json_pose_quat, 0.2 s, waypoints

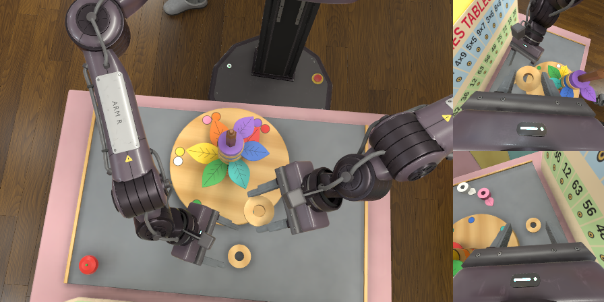R 662 -87 141, 12 67 -74, 98 -18 0, 73. L 595 -36 300, 26 -63 -74, -93 -37 0, 54. Base. Camera 676 -86 1044, -24 -3 -97, -15 99 0
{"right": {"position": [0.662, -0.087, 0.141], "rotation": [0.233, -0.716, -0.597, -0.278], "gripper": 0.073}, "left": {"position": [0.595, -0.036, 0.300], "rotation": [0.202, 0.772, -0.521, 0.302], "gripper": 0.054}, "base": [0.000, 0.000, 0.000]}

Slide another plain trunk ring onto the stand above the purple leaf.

{"right": {"position": [0.674, -0.076, 0.095], "rotation": [0.238, -0.705, -0.608, -0.277]}, "left": {"position": [0.558, -0.056, 0.341], "rotation": [0.205, 0.768, -0.527, 0.301], "gripper": 0.045}}
